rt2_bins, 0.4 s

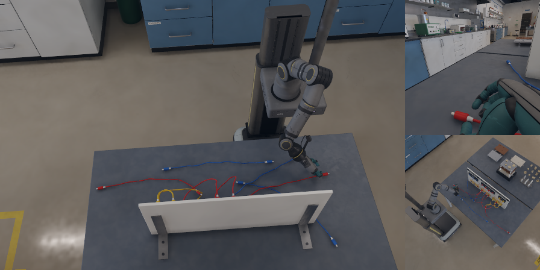R 498 85 34, -9 73 -68, 99 12 1, 14, tips 14 21 90, 14 58 92, 5 37 62. Base. Camera 1256 -449 1574, -54 0 -84, 6 100 -3

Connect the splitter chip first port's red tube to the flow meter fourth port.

0 137 142 113 128 128 128 209 128 128 128 128 128 128 128 128 128 128 128 128
